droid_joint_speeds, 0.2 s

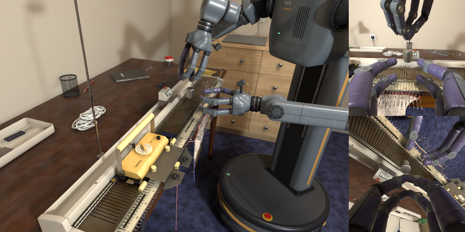R joints 45 38 -53 135 47 -113 -17, 533 -82 952, 33 -2 -94, 3 100 -1, 0, tips 22 -5 174, 22 4 174, -22 7 176, -22 -7 176. L joints -17 46 -28 129 -165 2 -78, 472 -41 860, 71 -70 -8, -70 -72 0, 48, tips 22 33 176, 22 -33 176, -22 -33 176, -22 33 176. Torso joints 588. Camera 952 724 1278, -36 -80 -48, -91 41 1

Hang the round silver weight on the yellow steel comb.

[0.04, -0.02, -0.03, -0.02, 0.02, -0.01, 0.05, 1.00, 0.000, 0.000, 0.000, 0.000, 0.000, 0.000, 0.000, 0.000, 0.000, 0.000, 0.000, 0.000, 0.00, 0.00, 0.00, 0.00, 0.00, 0.00, 0.00, 0.68, 0.000, 0.000, 0.000, 0.000, 0.000, 0.000, 0.000, 0.000, 0.000, 0.000, 0.000, 0.000, 0.000]
